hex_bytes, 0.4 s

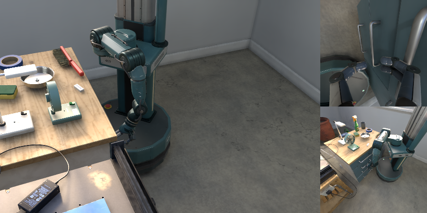R -144 1222 1243, -43 88 -19, -80 -47 -37, 25, tips 0 -20 108, 10 19 109, -10 19 109. Camera 1227, 3 62 78, 100 -5 0

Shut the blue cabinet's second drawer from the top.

7FF867832800800800C11800800800800800800800800800
